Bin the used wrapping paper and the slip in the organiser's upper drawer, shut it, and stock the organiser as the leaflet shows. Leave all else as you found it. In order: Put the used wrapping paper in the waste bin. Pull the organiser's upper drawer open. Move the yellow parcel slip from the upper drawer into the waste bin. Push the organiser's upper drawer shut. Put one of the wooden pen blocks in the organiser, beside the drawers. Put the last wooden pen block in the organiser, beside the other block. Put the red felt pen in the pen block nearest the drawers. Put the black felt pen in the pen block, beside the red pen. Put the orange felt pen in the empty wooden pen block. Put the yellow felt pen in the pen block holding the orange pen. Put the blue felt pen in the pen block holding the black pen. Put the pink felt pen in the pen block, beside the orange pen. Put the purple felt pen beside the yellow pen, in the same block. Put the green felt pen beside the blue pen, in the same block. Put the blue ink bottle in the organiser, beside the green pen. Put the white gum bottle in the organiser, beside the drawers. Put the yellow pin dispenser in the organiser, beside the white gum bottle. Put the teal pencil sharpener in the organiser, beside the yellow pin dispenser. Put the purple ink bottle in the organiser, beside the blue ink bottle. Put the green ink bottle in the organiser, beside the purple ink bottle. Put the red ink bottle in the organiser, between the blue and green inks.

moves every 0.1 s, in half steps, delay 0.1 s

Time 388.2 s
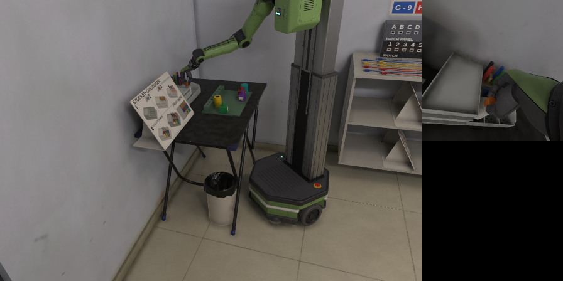C532 R448702750499600502423498564013t515533624i524562625m506560625r490543555e539637751

R500510500500496500500
R501508498500496500500
R503508500500496500500
R500506500
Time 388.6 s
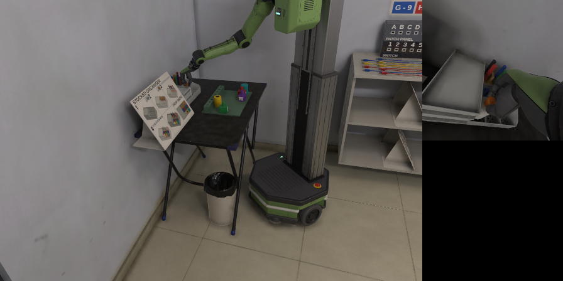C532 R448705750499600502422498562013t515533624i524562625m506560625r490543555e539637750

hold
hold
hold
hold
R500510500500496500500t501519493i498488496m500491496
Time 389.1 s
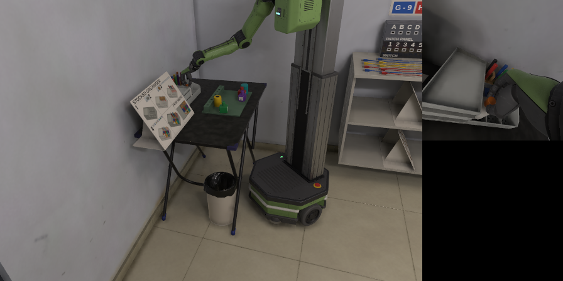C532 R448706750499600502421498561013t515533624i524562625m506560625r490543555e539637750

R500520500500490500500
R500526500500490500500
R501524498500490500500
R501520498500492500500
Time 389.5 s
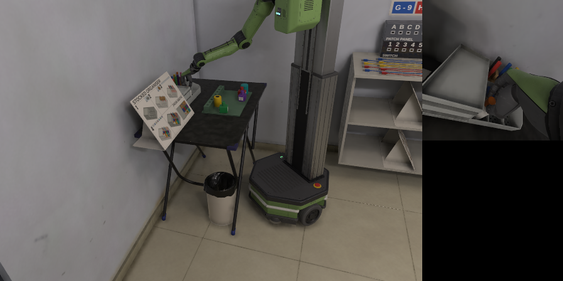C532 R448710751499600502418498557013t515533624i524562625m507560625r490543555e539638749

R500514500500494500500
hold
hold
hold
hold
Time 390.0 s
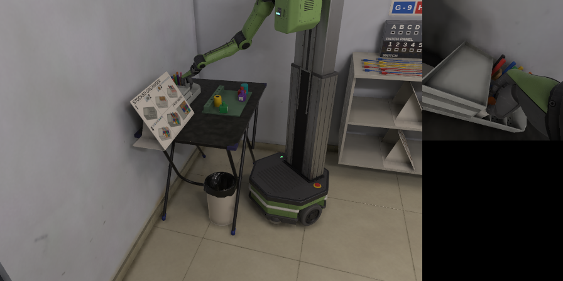C532 R448713750499600502416498554013t515533624i524562625m507560625r490543555e538638748

hold
Rt500510497i499494498m500495498
Rt500499500i500499500m500499500
Rt500499500i500502500m500502500
Rt500498500i500503500m500503500
Rt500497500i500504500m500504500
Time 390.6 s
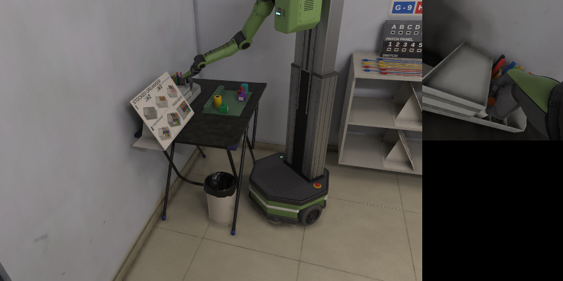C532 R448712750499600502416498554016t515530624i524563625m507561626r490543555e538638748

Rt500493500i500507500m500509500r500499503
Rt500495500i500505500m500507500r500498506
Rr500498508
hold
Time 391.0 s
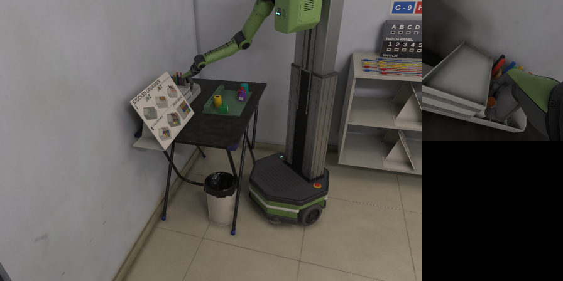C532 R448712750499600502416498554029t515525624i524569625m507569625r490542558e538638748

Rr500500504
R501490498
R501474498502502501500r500500502
R501456498503504502500
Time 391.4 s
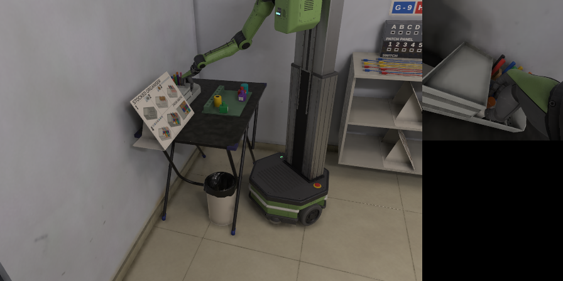C532 R448712750499600502416498554031t515524624i524570625m507570625r490541565e539638748

R502448497503504502500
R509440484503500502500
R518432468505496503500
R528438446502490501500
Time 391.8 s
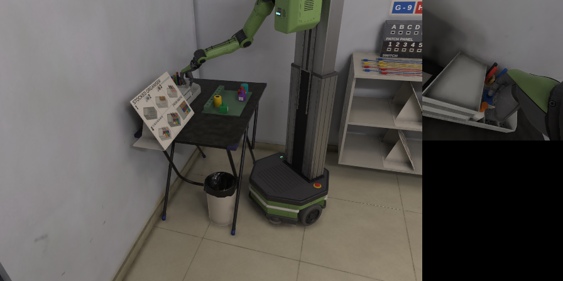C532 R449701749497600505417495555031t515524624i524570625m507570625r490541566e541637753

R541460428498486499500
R547486416495482497500
R546510410491478496500
R545526409488478496500
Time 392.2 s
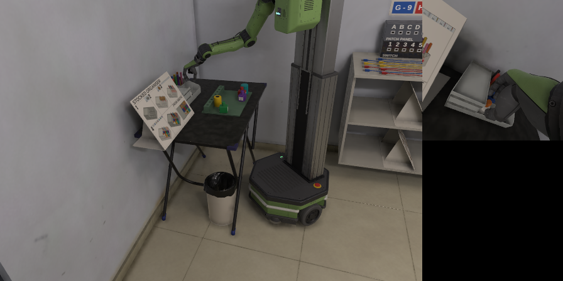C532 R457692736497600504412495547031t515524624i524570625m507570625r490541566e547638755

R542536410485480497500
R538540415485480497500
R534540421487482498500
R529534432488486499500
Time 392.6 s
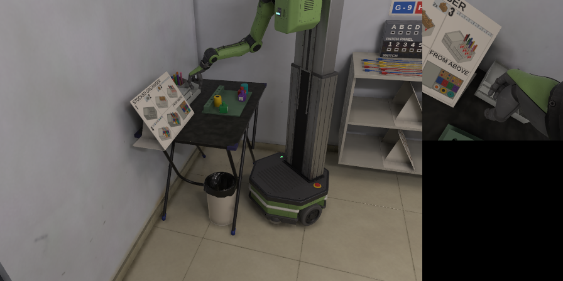C532 R465698718499600494406501533031t515524624i524570625m507570625r490541566e555644748

R523522447490490500500
R516512467494492501500
R509506484497496500500
hold
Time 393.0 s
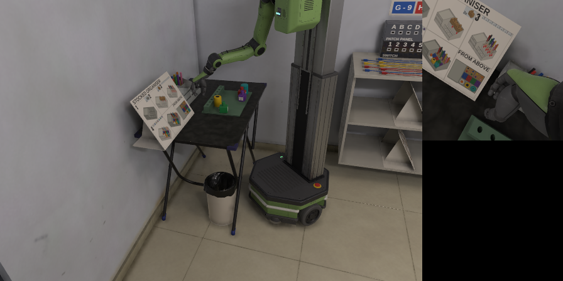C532 R470703706500599487403503525031t515524624i524570625m507570625r490541566e559648742

hold
hold
hold
B500500497
B500500486
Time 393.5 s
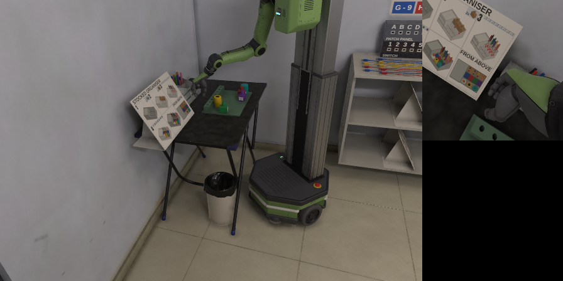C532 R470704706500599487403503525031t515524624i524570625m507570625r490541566e560648741

B500500469
R500498503 B500500453
B500500440
R500500503 B500500432
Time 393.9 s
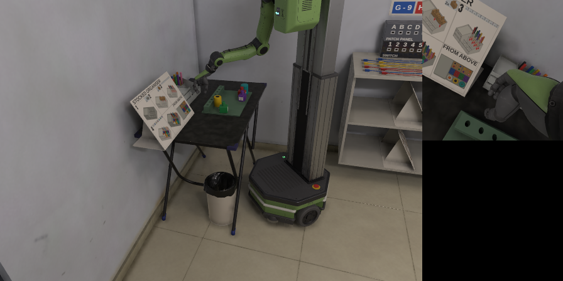C532 R473703719499599487406503534031t515524624i524570625m507570625r490541566e564648745

B500500428
B500500428
B500500433
B500500441
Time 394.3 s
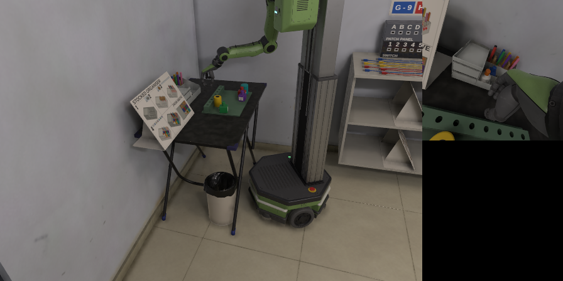C532 R483704747496599487415503553031t515524624i524570625m507570625r490541566e578648753

B500500453
B500500468
B500500485
R498500496
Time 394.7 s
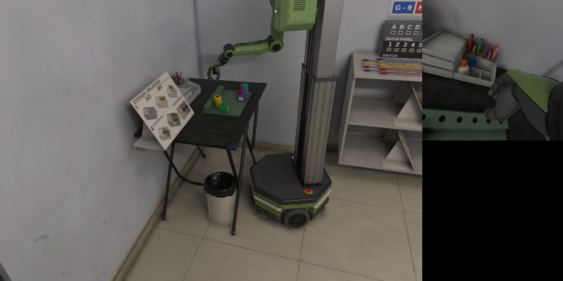C532 R492703762494599488422503563031t515524624i524570625m507570625r490541566e588648757

hold
hold
hold
hold
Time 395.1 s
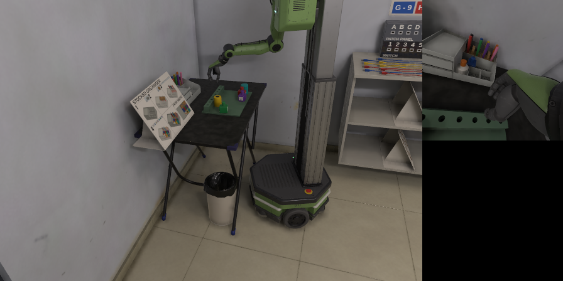C532 R492704761495599488422504563031t515524624i524570625m507570625r490541566e588648756

R502504480497496500500t500493500i499507500m500506500
R504508456495492504500t500485500i499515500m500515500
R508512430491486506500t500484500i500515500m500515500
R511512412490484507500
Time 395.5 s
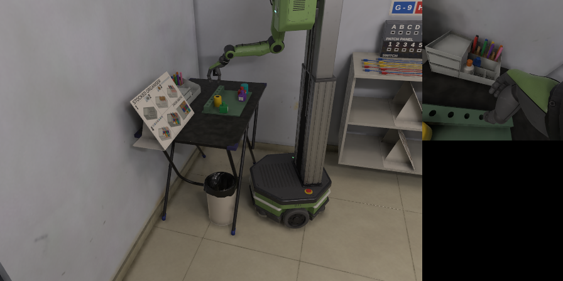C532 R492705756494599485420504560051t515514624i523581626m507580626r490541566e589649754

R514512400487482508500
R515508396487482511500i500501500
R513506399486484512500
R513508406489486512500
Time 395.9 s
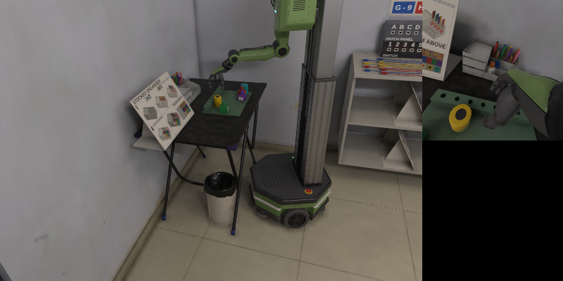C532 R495707735490596476413503548065t515507624i524586625m507586625r490541566e594652742

R509510425491490509500
R507514449493494507500
R502510472
hold
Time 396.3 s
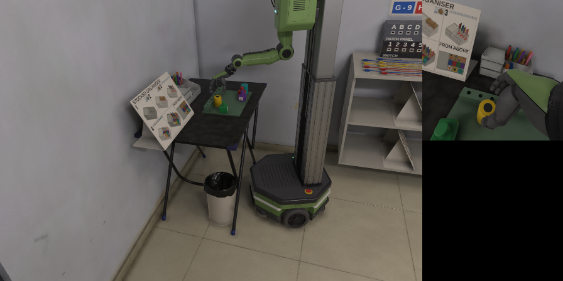C532 R496709721485594469410500543065t515507624i524587625m507586625r490541566e599653732

hold
R501500498
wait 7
R500512503
R500524503
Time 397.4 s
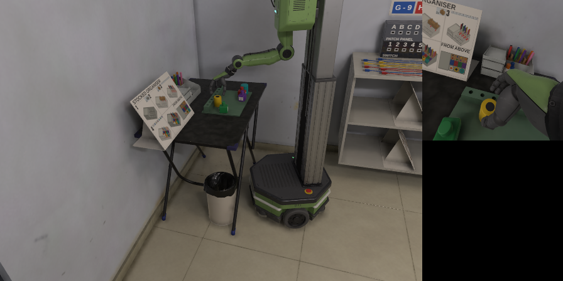C532 R496709720485594469410500543065t515507624i524587625m507586625r490541566e599653731

R500530503
R500528500
R500524500
R500518500
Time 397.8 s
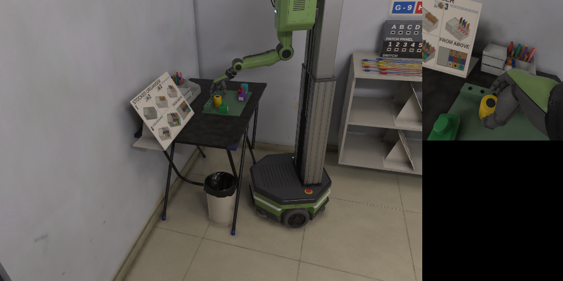C532 R497715721485594469410500543065t515507624i524587625m507586625r490541566e598653731

R500512500
hold
hold
hold
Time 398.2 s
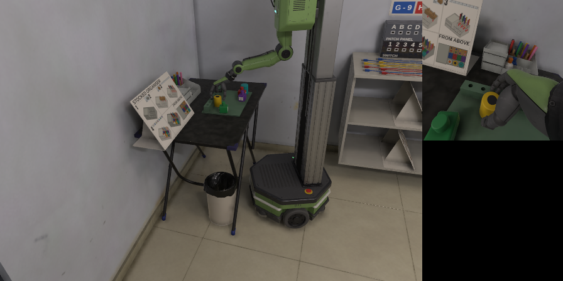C532 R497717721485594469410500543065t515507624i524587625m507586625r490541566e597653730

hold
Rt500506500i500495500m500495500
hold
Ri500495500m500495500
Rt500504500i500495500m500495500
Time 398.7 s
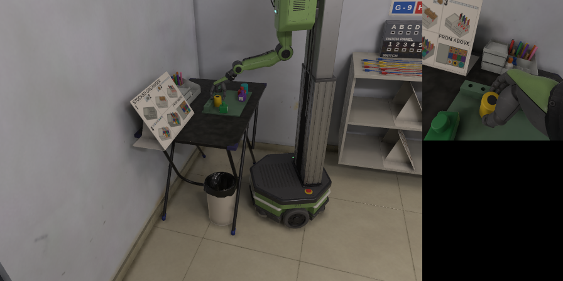C532 R497717721485594469410500543056t515512624i524582625m507582626r490541566e597653730

Rt500504500i500495500m500495500
Rt500504500i500495500m500495500
Rt500504500i500495500m500494500
Rt500504500i500495500m500499500
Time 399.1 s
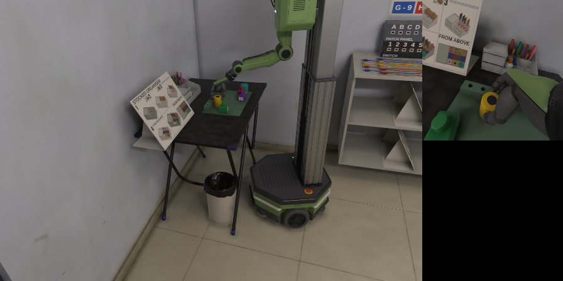C532 R497717721485594469410500543045t515516624i524576626m507577626r490541566e597653730

Rt500499500i500495500m500501500
Rt501504500i500498500m500497499
R500500500t501513498i499495499m499492498r500500498
Rt502521496i499491498m499489497r500500497
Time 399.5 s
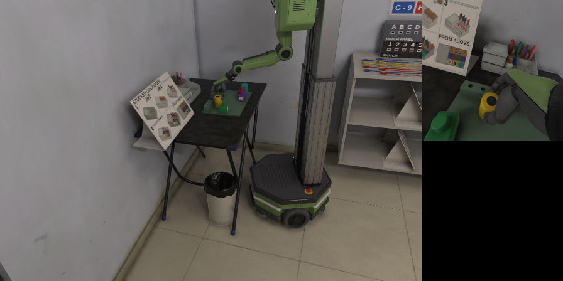C532 R496717721485594469410500543043t515516625i524574626m507575625r490541566e597653730

R500488500t502522495i499490497m499489497r500500497
R500470500t501522495i499488497m500488497r500500497
R500456500r500500497
R500452500r500500497
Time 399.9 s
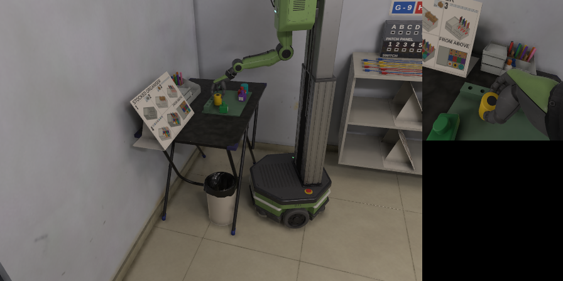C532 R497713721485594469410500543040t515518624i524573625m506574625r490541562e598653731

R500462497r500500497
R500482497
Rt502522495i498489498r500501497
R500500500
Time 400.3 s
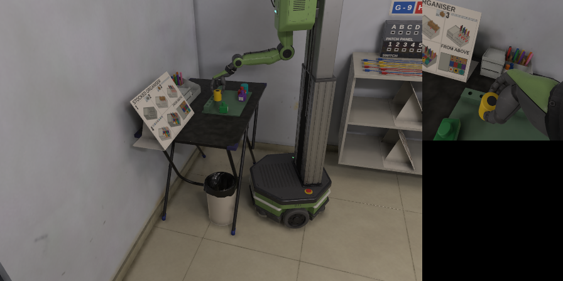C532 R497707721485594469410500543040t515518624i524573625m506574625r490541558e599653731

hold
Rr500501499
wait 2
R486490510500502500500
R468482521501504498500
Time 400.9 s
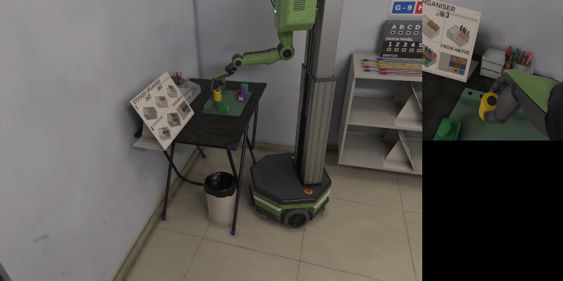C532 R496707721485594469410500543040t515518624i524573625m506574625r490542556e599653731

R449476535501508498500
R436474548502512497500
R428470557504514498500
R425470564503514500500
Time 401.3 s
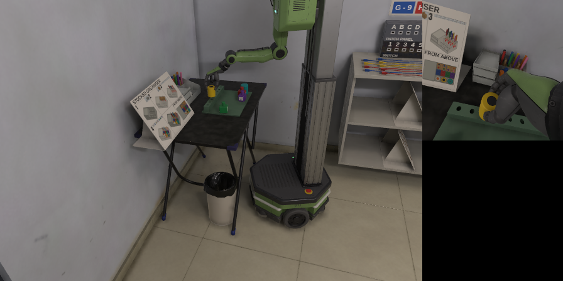C532 R485702729485595471413501549040t515518624i524573625m506574625r490542556e590653735

R425470567503516500500
R426472570503518500500
R428474574503518500500
R430478575502518501500
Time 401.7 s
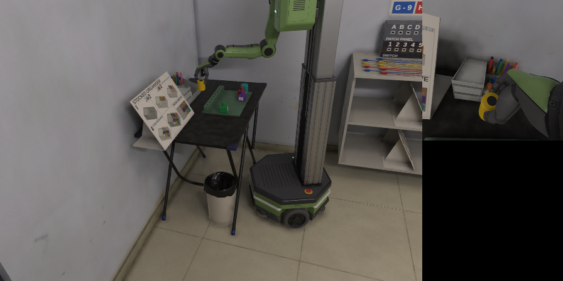C532 R469697743482595475419500559040t515518624i524573625m506574625r490542556e575651743

R431488576502520501500
R436500577500520500500
R451524566499516502500
R468544546499510502500
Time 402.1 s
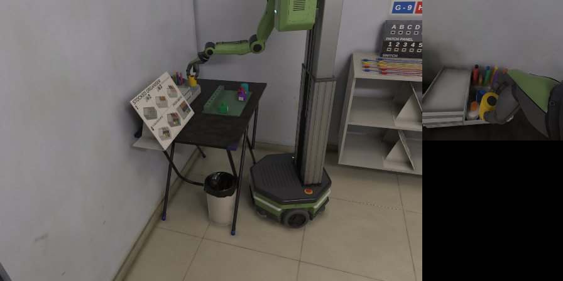C532 R455695759479595478428500570040t515518624i524573625m506574625r490542556e559645748

R486550527
R495540511500498500500
R502532501
R502524501
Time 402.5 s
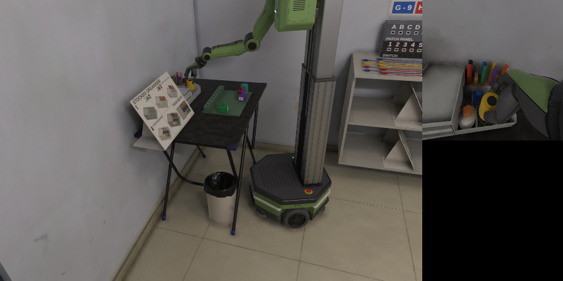C532 R452705763478595478430500571040t515518624i524573625m506574625r490542556e552642748

hold
R502504501
hold
hold
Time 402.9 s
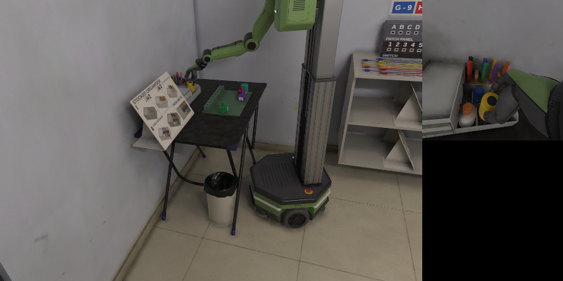C532 R452708763478595478429500571040t515518624i524573625m506574625r490542556e551642748

hold
R500500500502498501500
R500504500
R503508500
R501508498501498498500
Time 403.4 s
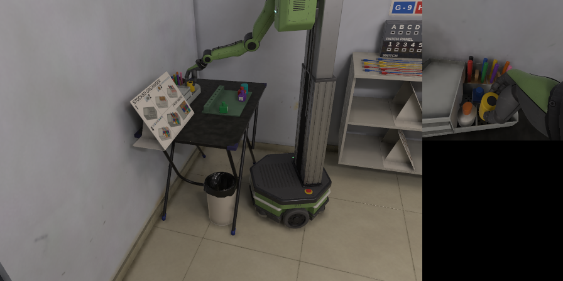C532 R452708763478595478429500570040t515518624i524573625m506574625r490542556e551642748

R501510498
R498510499t501522495r500501500
R500512500
R500510500
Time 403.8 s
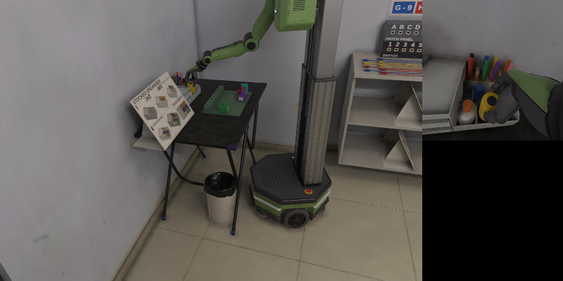C532 R453710763479595478428500569040t515518624i524573625m506574625r490543556e550641747

R500506500
hold
hold
hold
